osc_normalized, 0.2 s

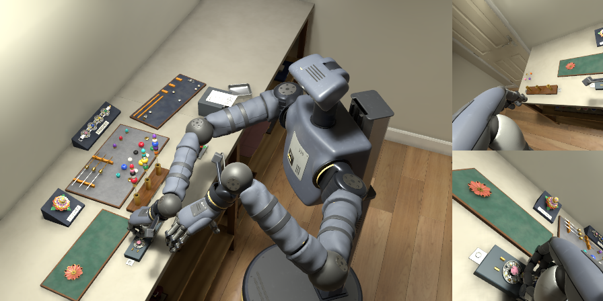R 652 7 32, 3 -2 -100, 79 -62 3, 0, tips 18 41 106, 19 52 108, 6 43 74, -10 40 65, -22 39 59. L 531 301 374, 0 0 -100, -100 0 0, 96, tips 15 12 123, 21 -106 124, 4 -106 125, -13 -107 122, -28 -104 102. Base. Camera 676 1073 1420, -20 -69 -69, -96 27 1

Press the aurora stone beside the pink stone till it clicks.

[-0.005, 0.003, -0.033, 0.000, 0.000, 0.000, 1.00, 0.001, 0.039, -0.018, 0.005, -0.030, -0.019, 0.000, 0.000, -0.006, 0.000, -0.002, -0.013, 0.003, 0.000, -0.007, 0.000, 0.000, 0.000, 0.000, 0.000, 0.000, -1.00, 0.000, 0.000, 0.000, 0.000, 0.000, 0.000, 0.000, 0.000, 0.000, 0.000, 0.000, 0.000, 0.000, 0.000, 0.000, 0.000, 0.000, 0.000]
